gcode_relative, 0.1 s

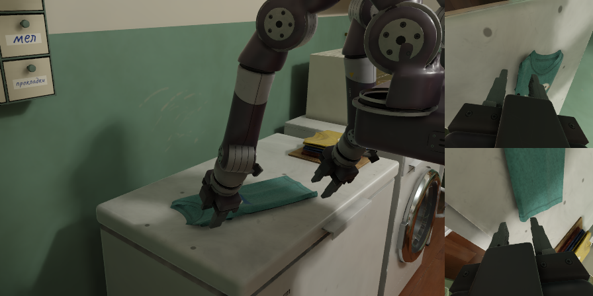R 315 -95 54, 51 -20 -84, 78 -31 54, 42. L 438 219 53, 50 -20 -84, 78 -31 54, 42. Base. Camera -166 886 538, 61 -72 -33, -76 -65 0

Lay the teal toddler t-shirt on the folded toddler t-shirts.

T1 G91 G1 X-1.6 Y0.0 Z10.6 A0.9 B2.6 C0.1 S48.3
T2 G91 G1 X-1.2 Y0.6 Z10.0 A0.7 B2.7 C0.1 S47.6
